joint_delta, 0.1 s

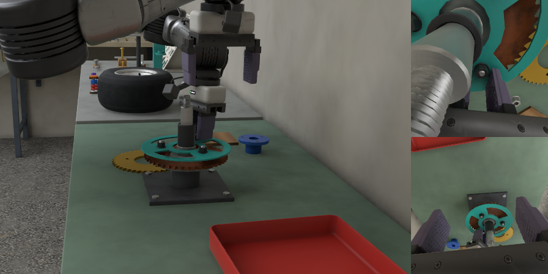R joints 81 58 -67 104 89 -106 -58, 505 -334 272, 0 0 -100, -97 -23 0, 94. L joints 80 5 -92 84 84 -84 -65, 488 -85 110, -6 -4 -100, -58 81 0, 23. Torso joints 372. Base. Camera 419 -1238 418, 7 96 -27, 100 -6 3

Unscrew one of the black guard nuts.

L505483494476511488239484 B500500500
